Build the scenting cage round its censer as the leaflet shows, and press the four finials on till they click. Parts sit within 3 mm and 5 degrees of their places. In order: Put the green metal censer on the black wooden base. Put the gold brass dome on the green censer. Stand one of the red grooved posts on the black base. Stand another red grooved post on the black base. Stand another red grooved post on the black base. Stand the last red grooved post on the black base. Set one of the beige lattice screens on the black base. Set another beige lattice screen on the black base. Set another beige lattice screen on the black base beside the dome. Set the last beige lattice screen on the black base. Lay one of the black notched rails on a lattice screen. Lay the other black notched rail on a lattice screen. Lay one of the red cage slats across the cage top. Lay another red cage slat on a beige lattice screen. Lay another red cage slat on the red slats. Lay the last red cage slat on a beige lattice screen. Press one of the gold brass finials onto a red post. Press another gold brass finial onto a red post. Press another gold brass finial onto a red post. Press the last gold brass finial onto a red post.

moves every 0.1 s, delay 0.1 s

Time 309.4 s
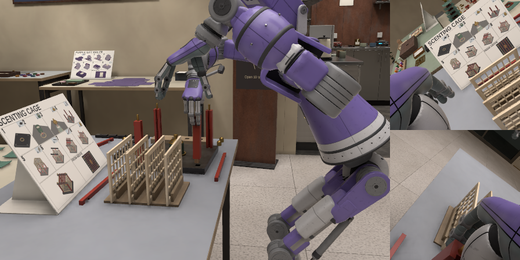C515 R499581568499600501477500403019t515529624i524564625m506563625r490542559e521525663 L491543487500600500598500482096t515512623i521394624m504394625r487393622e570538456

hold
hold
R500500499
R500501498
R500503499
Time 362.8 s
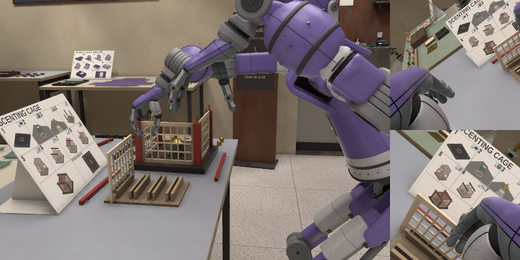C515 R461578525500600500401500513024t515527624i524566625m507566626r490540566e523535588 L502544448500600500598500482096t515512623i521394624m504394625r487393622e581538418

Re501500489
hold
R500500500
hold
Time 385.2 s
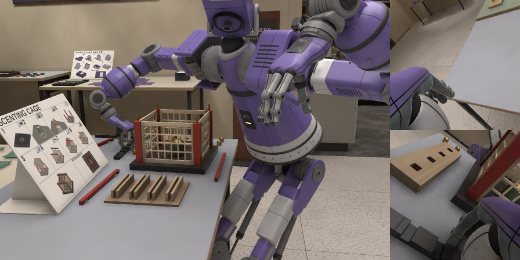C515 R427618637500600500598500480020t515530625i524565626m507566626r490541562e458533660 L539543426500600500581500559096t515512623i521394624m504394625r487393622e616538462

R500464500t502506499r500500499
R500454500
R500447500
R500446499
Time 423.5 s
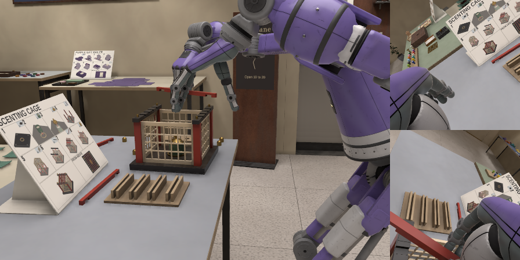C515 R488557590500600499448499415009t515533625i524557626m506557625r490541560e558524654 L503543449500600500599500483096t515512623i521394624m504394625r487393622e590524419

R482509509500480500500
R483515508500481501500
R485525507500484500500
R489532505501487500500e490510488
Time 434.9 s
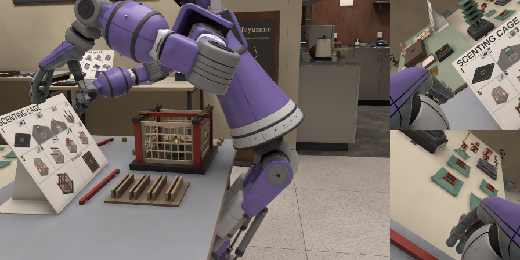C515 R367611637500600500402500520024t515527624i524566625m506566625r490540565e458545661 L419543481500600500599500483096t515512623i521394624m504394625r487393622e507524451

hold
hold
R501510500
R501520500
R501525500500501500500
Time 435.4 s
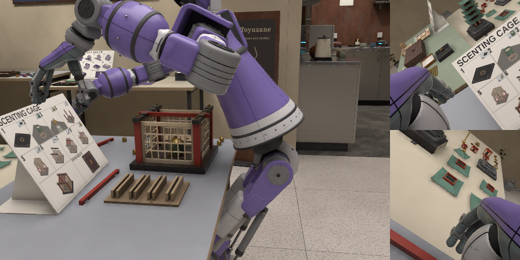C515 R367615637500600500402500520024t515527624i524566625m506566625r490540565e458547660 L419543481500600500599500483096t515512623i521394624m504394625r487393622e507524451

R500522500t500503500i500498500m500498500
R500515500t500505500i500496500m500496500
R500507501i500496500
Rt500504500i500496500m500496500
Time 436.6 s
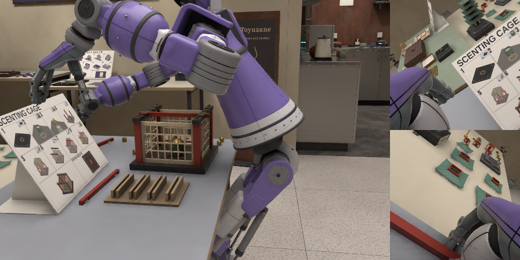C515 R367621637500600500402500520009t515536624i524559625m506560625r490541563e458550657 L419543481500600500599500483096t515512623i521394624m504394625r487393622e507524451

R500490500r500501498
R500477500
R500463500e499482516
R500454500e499477517
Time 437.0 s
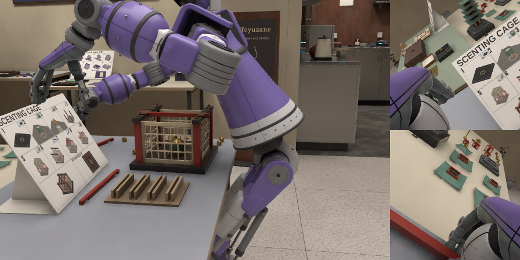C515 R367615637500600500402500521009t515535624i523559625m507559625r490541561e459547661 L419543481500600500599500483096t515512623i521394624m504394625r487393622e507524451

R499447500e499475516
R500446500e499476513
R500446500e498476511
R500445500e498475509
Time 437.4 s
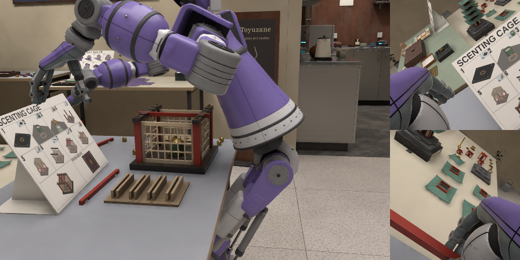C515 R367591637500600500402499521009t515535624i523559625m507559625r490542561e458537667 L419543481500600500599500483096t515512623i521394624m504394625r487393622e507524451

R500446500e497476506
R500446500e497475504
R500447500e497475502
R500449500e496476500
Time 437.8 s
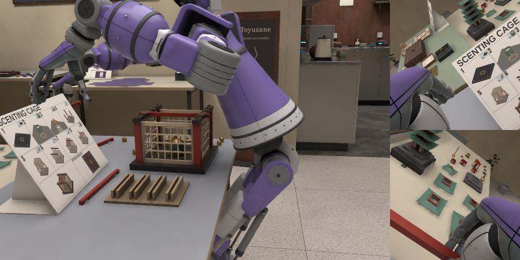C515 R367572637500600500402500521009t515535624i523559625m507559625r490542561e457527669 L419543481500600500599500483096t515512623i521394624m504394625r487393622e507524451

R500459500e497480499
R500472499
R499484500
R500495500
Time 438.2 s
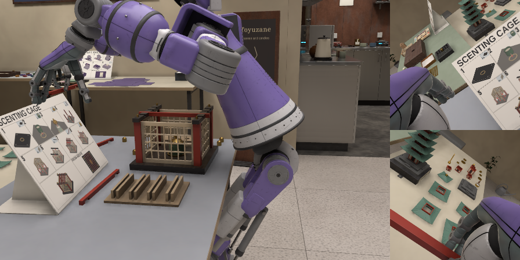C515 R367557637500600500402500520009t515535624i523559625m507559625r490542561e456521668 L419543481500600500599500483096t515512623i521394624m504394625r487393622e507524451

hold
R500500500
B499500499
B498500491
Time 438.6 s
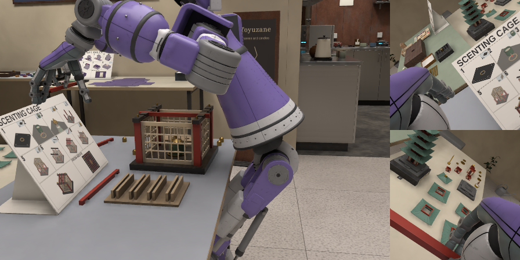C515 R367556637500600500402500521009t515535624i523559625m507559625r490542561e456521668 L419543481500600500599500483096t515512623i521394624m504394625r487393622e507524451

B496499476
B493499459
B491499444
B489499435
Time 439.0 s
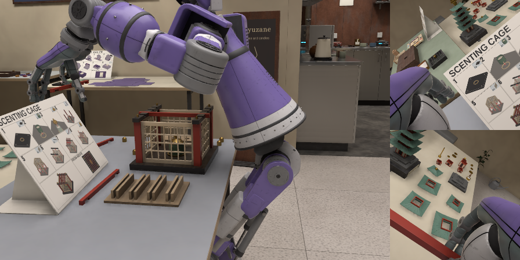C515 R379556657500600500405500533009t515535624i523559625m507559625r490542561e469521675 L411543495500600500596500471096t515512623i521394624m504394625r487393622e497524454

B488499428
B488498429
B489498432
B490499443
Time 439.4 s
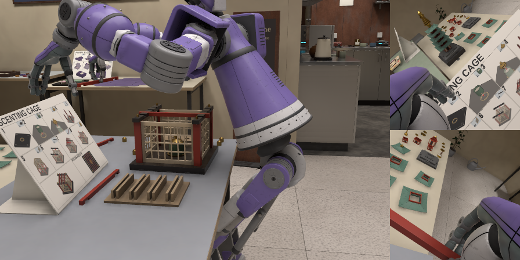C515 R400556681500600500413500549009t515535624i523559625m507559625r490542561e495521685 L404543517500600500589500455096t515512623i521394624m504394625r487393622e478524462

B492499456
B495500473
hold
hold
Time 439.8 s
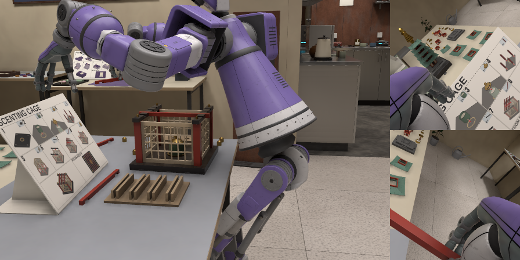C515 R413556692500600500417500556009t515535624i523559625m507559625r490542561e508521687 L401543528500600500585500447096t515512623i521394624m504394625r487393622e471524467

hold
hold
hold
R504500493500497500500
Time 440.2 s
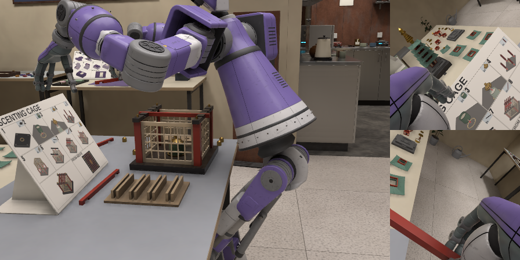C515 R412556692500600500417500556009t515535624i523559625m507559625r490542561e507521687 L401543528500600500585500447096t515512623i521394624m504394625r487393622e471524467

R509500485500492500500
R516500476500487500500
R520500469500484500500
R523500464500482500500
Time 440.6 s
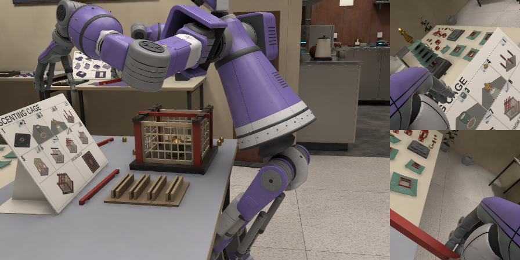C515 R418556683500600501409500542009t515535624i523559625m507559625r490542561e512522690 L401543528500600500585500447096t515512623i521394624m504394625r487393622e471524467

R523500463499481500500
R523500462499480499500e516501508
R523500462499480499500e512499506
R523500462500480499500
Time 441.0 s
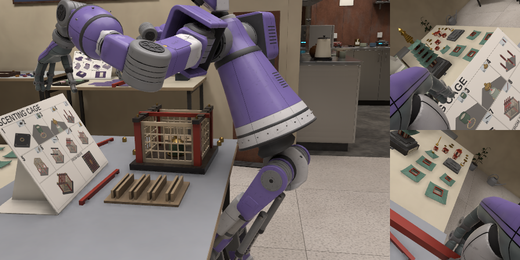C515 R428557665500600501401500513009t515535624i523559625m507559625r490542561e519523693 L401544528500600500585500447096t515512623i521394624m504394625r487393622e471524467

R524500462500480500500
R524500462499480500500
R524500463499481499500
R523500462499481499500
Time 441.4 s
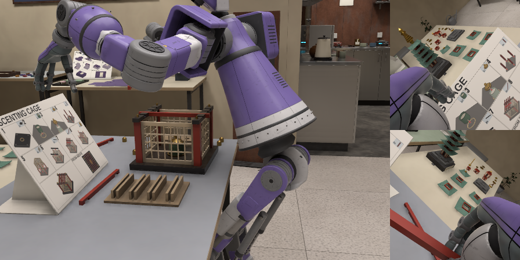C515 R436557652500600501401500489009t515535624i523559625m507559625r490542561e522525694 L401543528500600500585500447096t515512623i521394624m504394625r487393622e471524467

R523500462500480500500
R524500462500480500500e500499500
R524500463499481499500
R524500462499481499500
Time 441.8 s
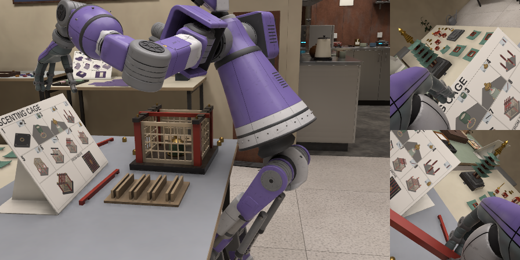C515 R447557634500600500409500459009t515535624i523559625m507559625r490542561e522525694 L401543528500600500585500447096t515512623i521394624m504394625r487393622e471524467

R523500462499481499500
R523500462500480500500
R523500462500480500500
R524500462499480500500
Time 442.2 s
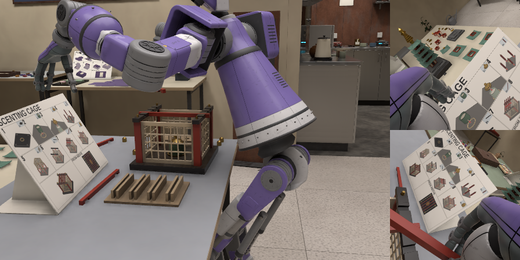C515 R456557618499600501424500435009t515535624i523559625m507559625r490542561e518526692 L401543528500600500585500447096t515512623i521394624m504394625r487393622e471524467

R524500462499481499500
R523500463500481499500e481499490
R524500462500480499500e479498488
R523500462500480500500
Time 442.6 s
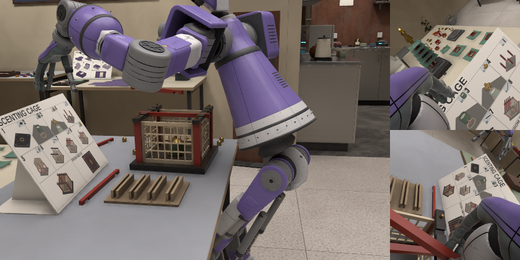C515 R465557602500600501444501417009t515535624i523559625m507559625r490542561e511526688 L401543528500600500585500447096t515512623i521394624m504394625r487393622e471524467

R524502462499480500500
R523508463499481500500
R522516465500482500500
R517527472500486500500
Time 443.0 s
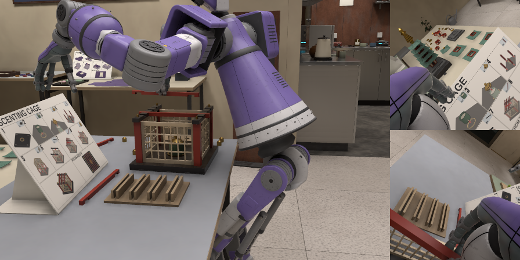C515 R474561587500600501468501405009t515535624i523559625m507559625r490542561e501529681 L401543528500600500585500447096t515512623i521394624m504394625r487393622e471524467

R512534481500490500500
R506532491
R503525497
R500514500
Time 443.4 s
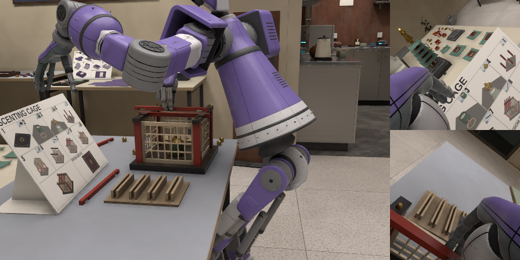C515 R476572584500600501474500403009t515535624i523559625m507559625r490542561e500538677 L401543528500600500585500447096t515512623i521394624m504394625r487393622e471524467

hold
hold
hold
R500501500499499501500
R500502500499498501500
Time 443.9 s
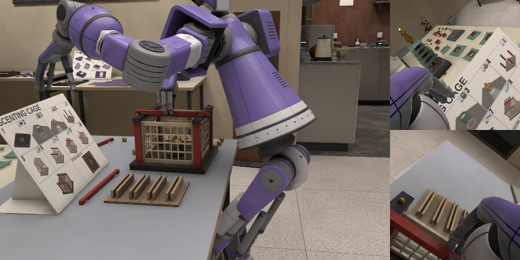C515 R476574584499600500474499403009t515535624i523559625m507559625r490542561e501539678 L401543528500600500585500447096t515512623i521394624m504394625r487393622e471524467

R500503500499497500500
R499503500
R499502500500499500500
hold
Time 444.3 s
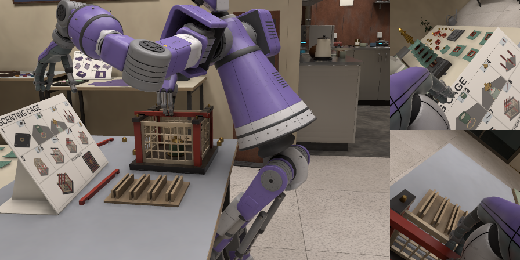C515 R476575584499600499477499403009t515535624i523559625m507559625r490542561e501540678 L401543528500600500585500447096t515512623i521394624m504394625r487393622e471524467

hold
R501499500
R501500500499499500500
R501502500
R501505501
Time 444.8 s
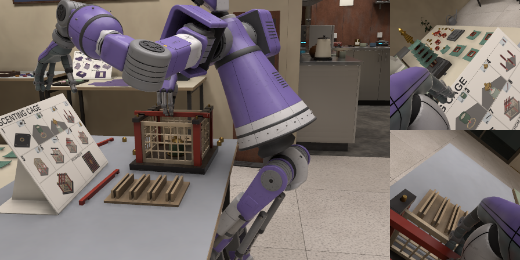C515 R476575584499600498478498403009t515535624i523559625m507559625r490542561e502540678 L401543528500600500585500447096t515512623i521394624m504394625r487393622e471524467

R501507500
R500507500
R500505500
hold
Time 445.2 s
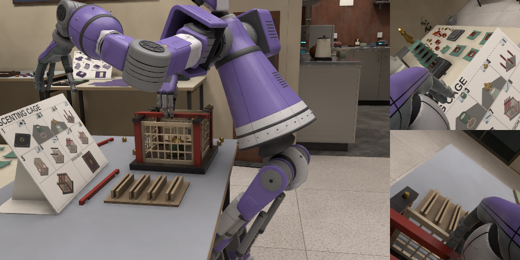C515 R476577584499600498478498403008t515535624i523559625m507559625r490542561e502541678 L401543528500600500585500447096t515512623i521394624m504394625r487393622e471524467

hold
R499496500500501500500
R499492500
R499493500499501499500e498493502
